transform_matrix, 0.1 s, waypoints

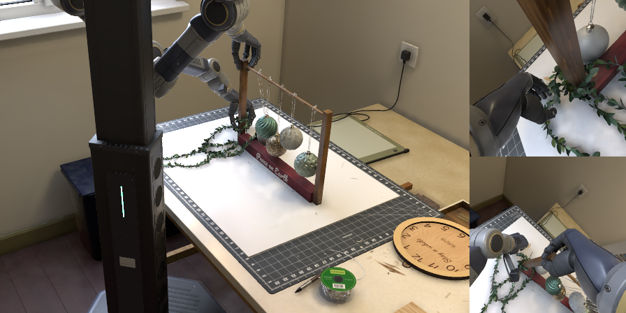R 414 -196 350, -6 5 -100, 80 -59 -8, 5, tips 15 36 123, 21 48 123, 3 62 126, -13 50 120, -28 52 109. L 484 -189 93, -10 -4 -99, -42 91 0, 29, tips 15 -25 124, 21 -69 126, 4 -68 126, -13 -69 122, -28 -71 110. Camera -1387 -538 1088, 84 17 -51, 21 -98 3
right matrix: 0.594 0.802 -0.063 0.414 0.805 -0.591 0.052 -0.196 0.004 -0.082 -0.997 0.350; gripper: 0.005; thumb: 0.015 0.036 0.123; index: 0.021 0.048 0.123; middle: 0.003 0.062 0.126; ring: -0.013 0.050 0.120; little: -0.028 0.052 0.109
left matrix: -0.902 -0.421 -0.097 0.484 -0.419 0.907 -0.041 -0.189 0.105 0.003 -0.994 0.093; gripper: 0.029; thumb: 0.015 -0.025 0.124; index: 0.021 -0.069 0.126; middle: 0.004 -0.068 0.126; ring: -0.013 -0.069 0.122; little: -0.028 -0.071 0.110

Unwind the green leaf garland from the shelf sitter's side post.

right matrix: 0.598 0.799 -0.061 0.414 0.801 -0.596 0.051 -0.195 0.005 -0.079 -0.997 0.351; gripper: 0.000; thumb: 0.016 0.066 0.109; index: 0.021 0.049 0.123; middle: 0.005 0.036 0.111; ring: -0.012 0.048 0.119; little: -0.028 0.051 0.109
left matrix: -0.895 -0.437 -0.091 0.485 -0.434 0.900 -0.044 -0.189 0.101 0.000 -0.995 0.082; gripper: 0.030; thumb: 0.015 -0.025 0.125; index: 0.021 -0.068 0.126; ring: -0.013 -0.070 0.122; little: -0.028 -0.071 0.109
